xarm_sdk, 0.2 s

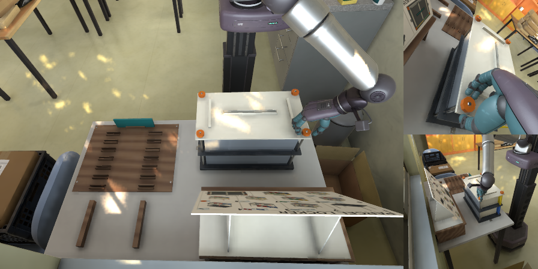R 527 181 253, 0 0 -100, -24 -97 0, 35, tips 15 21 124, 23 71 125, 6 72 126, -10 40 66, -21 39 60. Base. Camera 999 -123 917, -57 -6 -82, -3 100 -6
arm.set_servo_cartesian([527.4, 181.3, 252.6, -179.9, 0.2, -13.7])
arm.set_gripper_position(314)
arm.move_thumb(14.8, 21.3, 124.1)
arm.move_index(23.3, 71.5, 124.9)
arm.move_middle(6.0, 71.9, 125.5)
arm.move_ring(-10.0, 39.8, 65.8)
arm.move_little(-21.2, 39.0, 59.8)
base.move(0.0, 0.0, 0.0)

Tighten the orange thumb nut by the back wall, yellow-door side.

arm.set_servo_cartesian([526.9, 179.5, 252.8, -179.9, 0.2, -13.8])
arm.move_thumb(15.0, 20.8, 124.1)
arm.move_index(23.3, 71.3, 124.9)
arm.move_middle(6.0, 72.5, 125.6)
arm.move_ring(-10.1, 39.9, 66.0)
arm.move_little(-21.6, 39.6, 59.3)
base.move(-0.1, 0.0, 0.0)
